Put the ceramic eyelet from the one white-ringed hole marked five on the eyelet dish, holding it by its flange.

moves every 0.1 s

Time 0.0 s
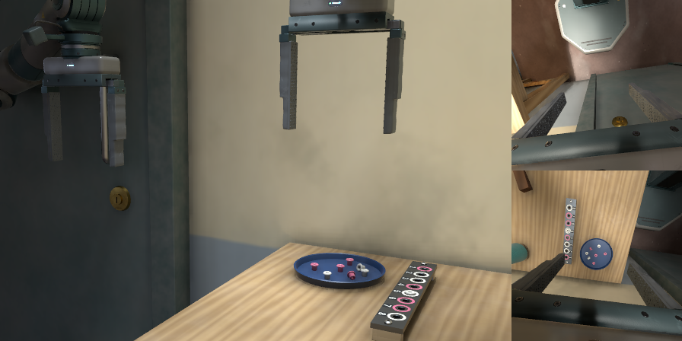C509 R532516431500600500410500544128e547432349 L431534477500600500410500544128e369498525

R499499499500500500460 L499499500
R500502498501499500460e499475504
R505506493502500499460e496447506
R510509488503500498460e493444502
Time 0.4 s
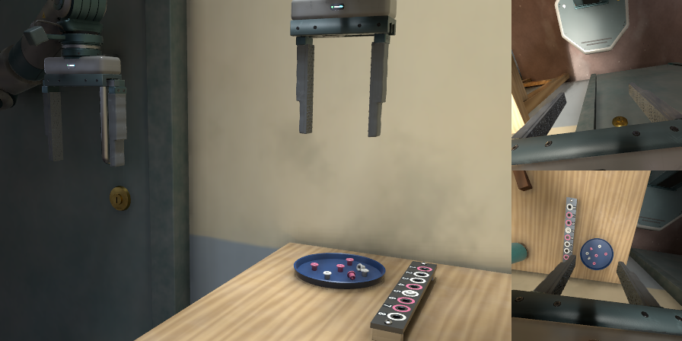C509 R533517430500600501410500544069e547425350 L432534477500600500410500545128e369498525

R516516482505501497460e489449497
R523524476508501496469e487460492 L498500499
R528533471509500495500
R530537470510500494500
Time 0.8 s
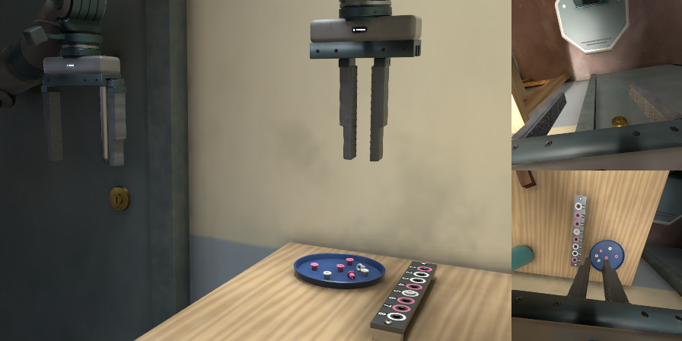C509 R541526423504599509410500544023e543409349 L431534477500600500410500545128e369498525

R528542471510500494500
R525544474511500494500
R522547478510500494500
R519550481510500494500
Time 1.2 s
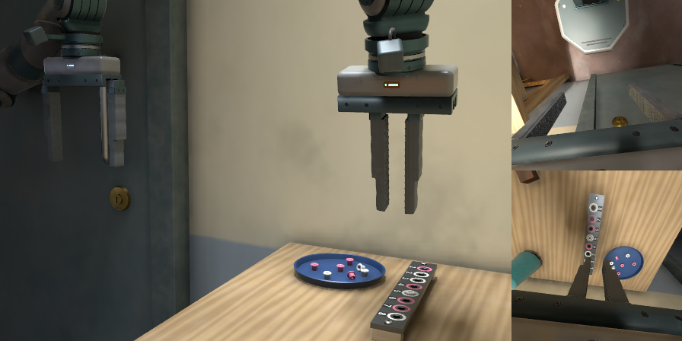C509 R550541415511597521410500545023e542410345 L431534477500600500410500544128e369498525

R514550486510500495500
R510546490509500495500
R505538494507500496500
R502529497505500496500
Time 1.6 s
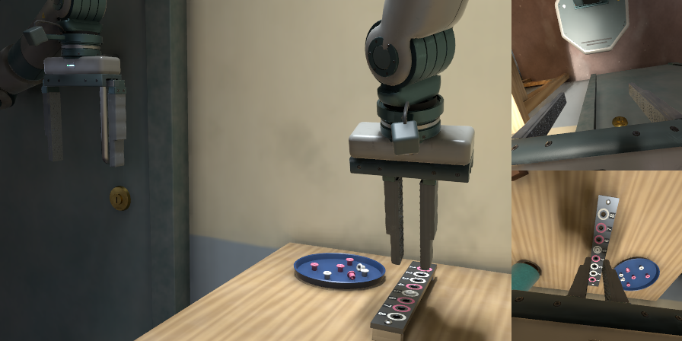C509 R554556412515594531410500545023e543422342 L431534477500600500410500544128e369498525

R500520499504500497500
R499513500
R500507500
hold
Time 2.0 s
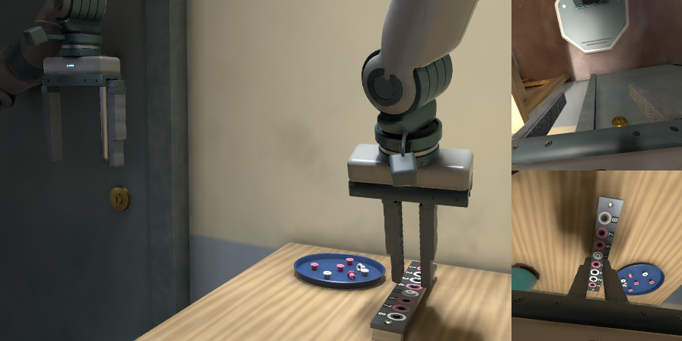C509 R554561412517593533410500545023e543428341 L431534477500600500410500544128e369498525

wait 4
R498499499
R497498498
hold
hold
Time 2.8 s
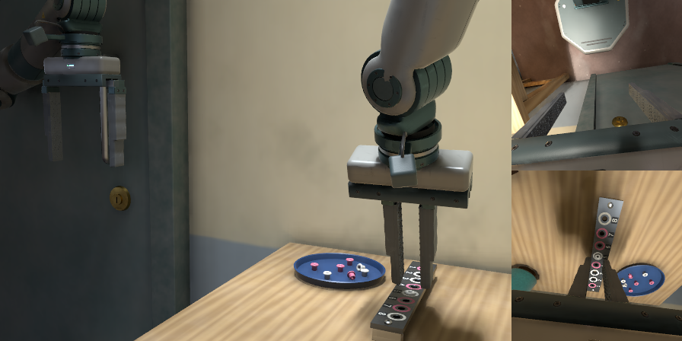C509 R554561412517593533410500544023e543428341 L431534477500600500410500544128e369498525

R498498499
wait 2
R499502500500500500494
R499505501
R499507501
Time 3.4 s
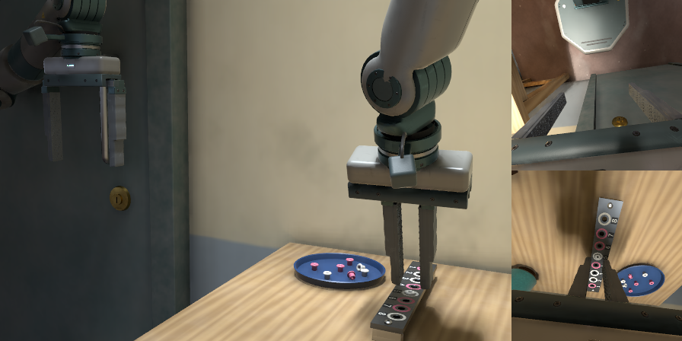C509 R554562412517593533410500545023e543429341 L431534477500600500410500544128e369498525

R499505501
R499504500
R499502499
R499501499
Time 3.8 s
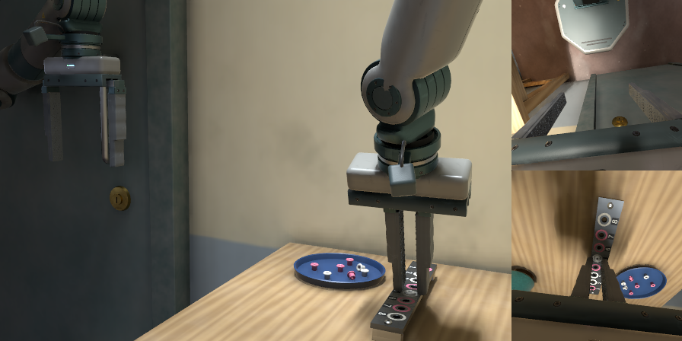C509 R554563412516593533410500544017e544431342 L431534477500600500410500544128e369498525

hold
hold
R499500499500500500494
hold
hold
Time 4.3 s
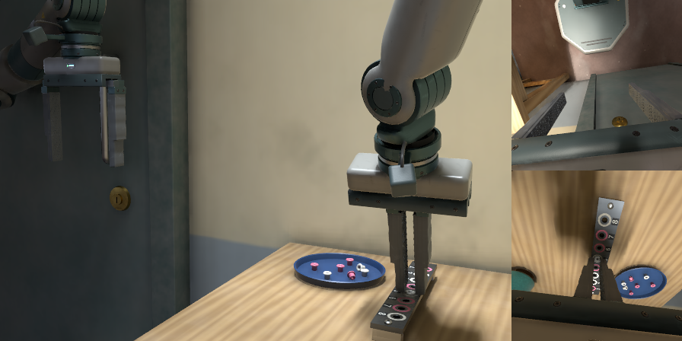C509 R554563412516593533410500544011e544431342 L431534477500600500410500544128e369498525

R499500500500500500496
hold
R499501500
R499501500500500499500
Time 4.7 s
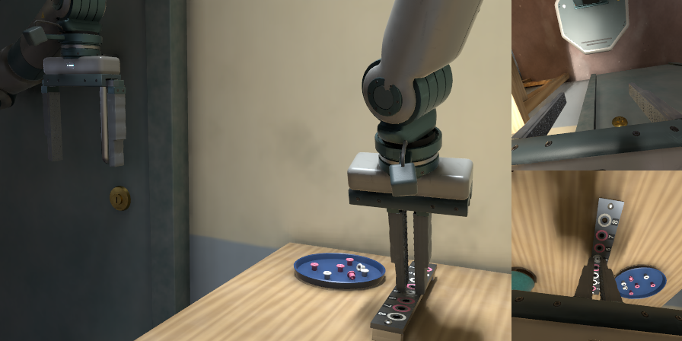C509 R554563412517593533411500545009e544430342 L431534477500600500410500545128e369498525

hold
R499503501501500500497
hold
hold
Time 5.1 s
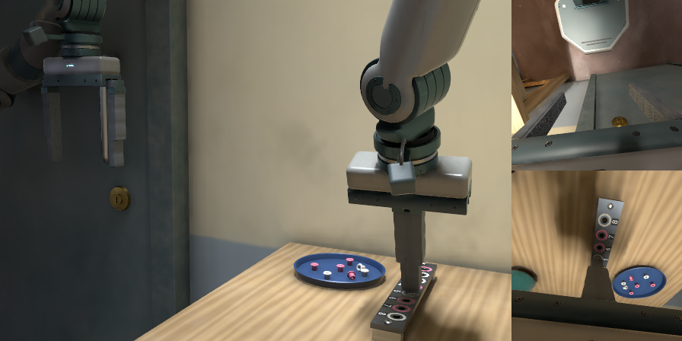C509 R554563412517593533411500545000e544430341 L431534477500600500410500544128e369498525

hold
R499499500
hold
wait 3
R499499500500500499518
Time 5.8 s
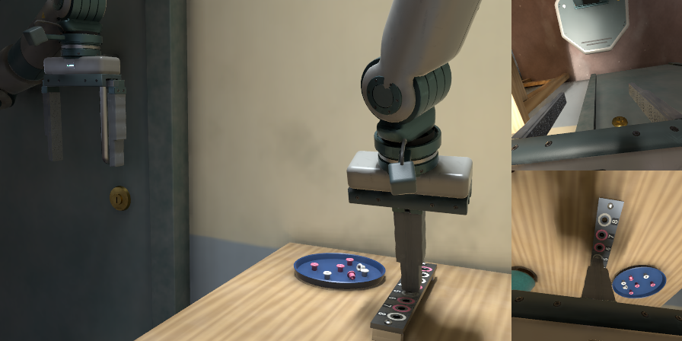C509 R554563412517593533411500545000e544430341 L431534477500600500410500544128e369498525

hold
hold
R499499500
R499499500
R499500500
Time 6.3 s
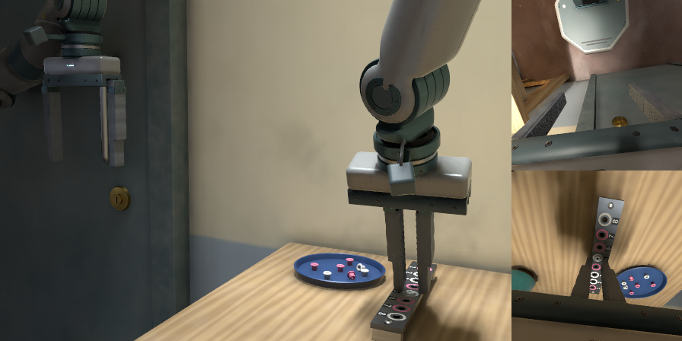C509 R554563412517593533411501545018e544430341 L431534477500600500410500545128e369498525

hold
hold
hold
R498501499500500500497
R498502499
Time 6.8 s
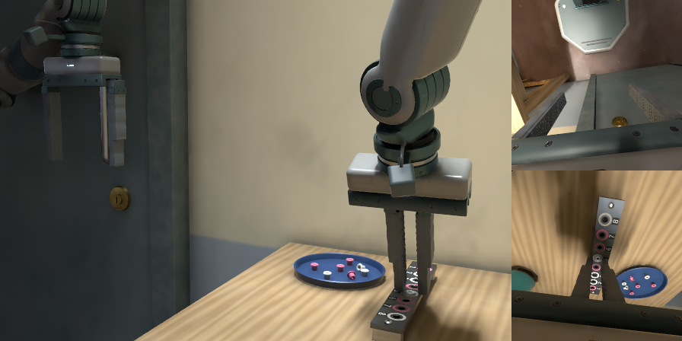C509 R554563412517593533411501545017e544431342 L431534477500600500410500545128e369498525

hold
hold
hold
R499502500500500500495
hold
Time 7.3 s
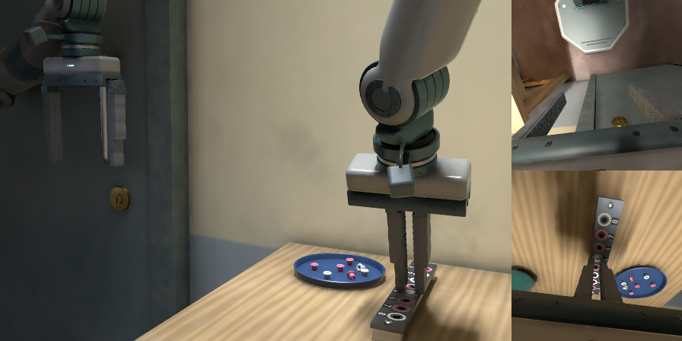C509 R554563412517593533411500545011e544431342 L431534477500600500410500544128e369498525

R499502499500500500496
hold
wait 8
R499499499
R499497499
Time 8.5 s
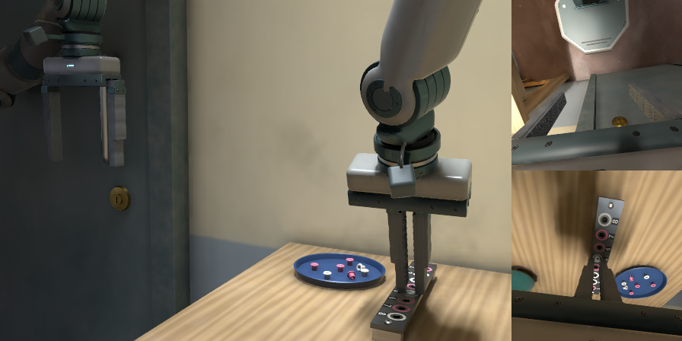C509 R554563412517593534410500545011e544431342 L431534477500600500410500544128e369498525

R499495499
R499494499
R499492499
R499491499
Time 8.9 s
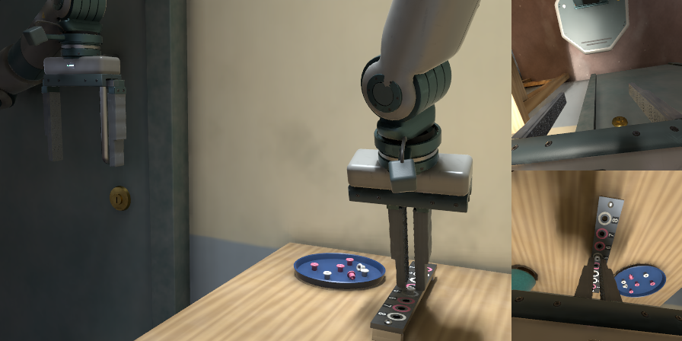C509 R554562412517593533411500545009e543430341 L431534477500600500410500544128e369498525

R498489499
R498488500500500500497
R498491500
hold
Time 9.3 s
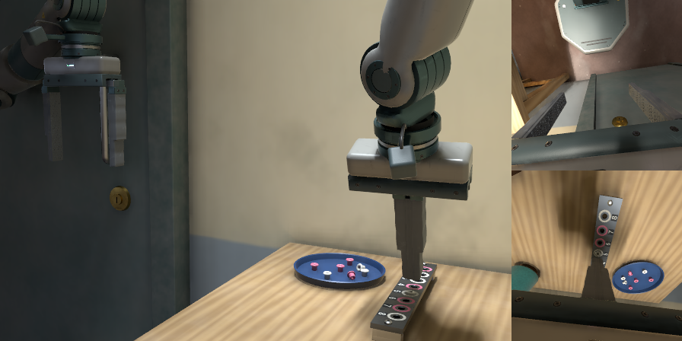C509 R554559412517593533411501545000e543427341 L431534477500600500410500544128e369498525

hold
hold
R499503500500500500518
R499507500
R498510500
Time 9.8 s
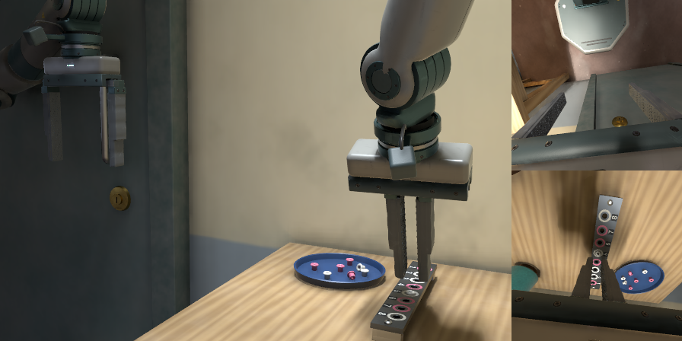C509 R554560412517593533411501545018e543427341 L431534477500600500410500544128e369498525

R498510499
R498508500
R499505499501500500500
R499502499
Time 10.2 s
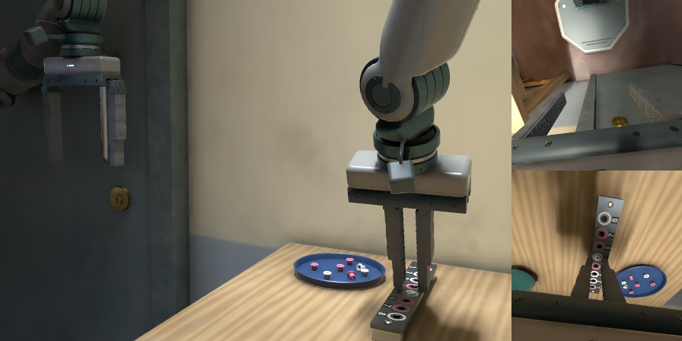C509 R554563413517593533411500545018e544430342 L431534477500600500410500544128e369498525

hold
hold
hold
R499500500500500500497
R498502500
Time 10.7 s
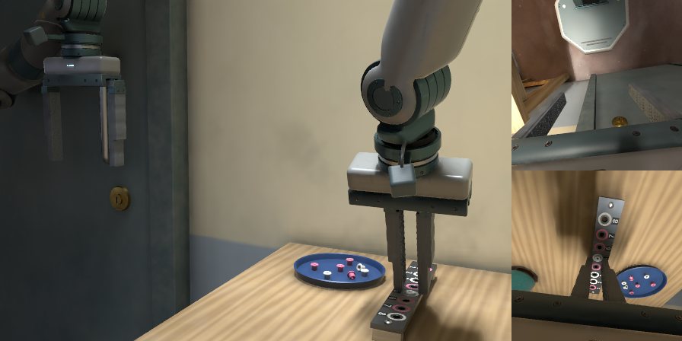C509 R554563412517593534411500545018e544430341 L431534477500600500410500544128e369498525

hold
R498501499
hold
hold
R498501499500500500495
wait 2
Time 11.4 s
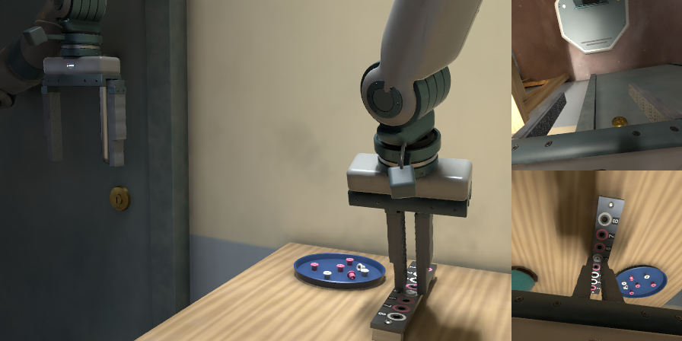C509 R554563413517592534411500545015e544431342 L431534477500600500410500544128e369498525

hold
hold
R499501499499500500497
hold
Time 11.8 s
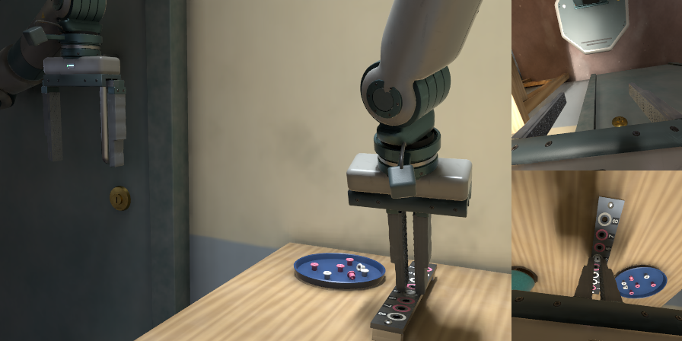C509 R554563413517593534411500545011e544431342 L431534477500600500410500544128e369498525

R499501499500500500497
R498501499500500500497
R498501499500500500497
R498501499500500500497
R498501499500500500497
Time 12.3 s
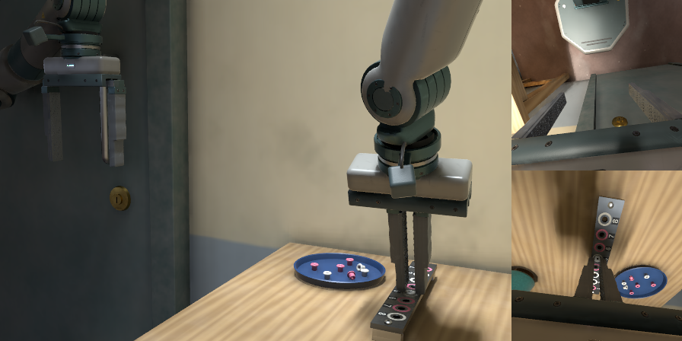C509 R554563413517593534411500545011e544431342 L431534477500600500410500544128e369498525

R498501499500500500497
R498501499500500500497
R498501499500500500497
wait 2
R498499499
R498497499
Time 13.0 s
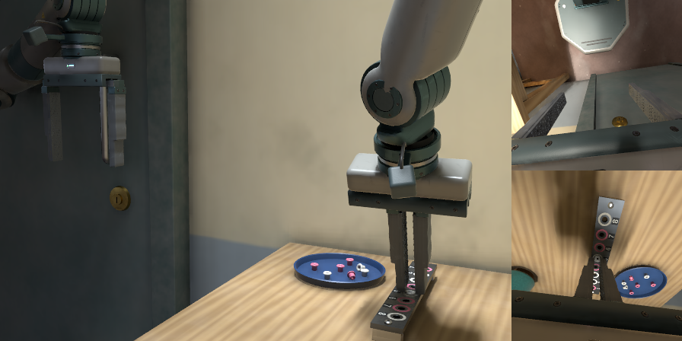C509 R554563413517593534410500545011e544431341 L431534477500600500410500544128e369498525

R499496499
R499495500500500500497
R499494500500500500497
R499493499
